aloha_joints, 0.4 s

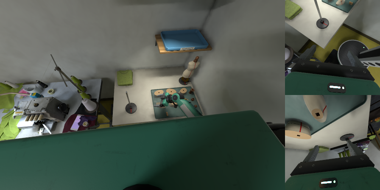R joints -3 26 -18 95 59 -55 -57, 489 -195 126, 32 61 -72, -89 46 0, 98. L joints -49 21 11 127 61 -56 101, 248 254 206, 39 -54 -74, -89 -42 -16, 110. Torso joints 900. Base. Camera 117 -24 915, 49 -5 -87, -12 -99 -1
[-0.848, 0.366, 0.195, 2.220, 1.070, -0.980, 1.761, 1.00, -0.047, 0.453, -0.316, 1.650, 1.030, -0.964, -0.996, 0.89, 0.900, 0.000, 0.000, 0.000]

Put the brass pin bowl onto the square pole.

[-0.848, 0.367, 0.195, 2.219, 1.070, -0.980, 1.761, 1.00, -0.184, 0.520, -0.112, 1.675, 1.041, -0.869, -0.879, 0.89, 0.900, 0.000, 0.000, 0.000]
